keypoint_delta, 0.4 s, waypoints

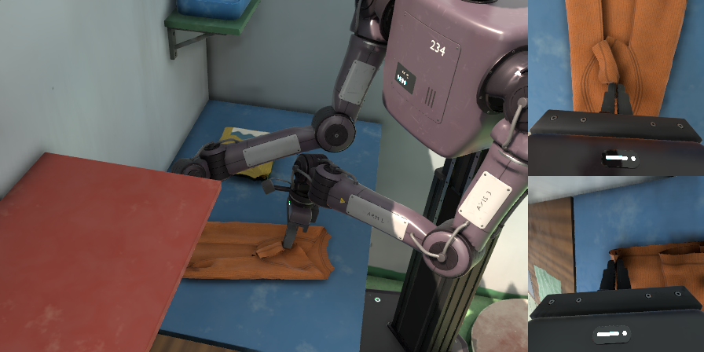R -217 955 849, -28 79 -54, -1 56 83, 3. L 79 949 905, -21 96 -15, 3 16 99, 4. Base. Camera 987, 1 64 77, 100 -2 0

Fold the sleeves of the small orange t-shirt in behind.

R500504502500503504500497496 L500506505500499494500501502
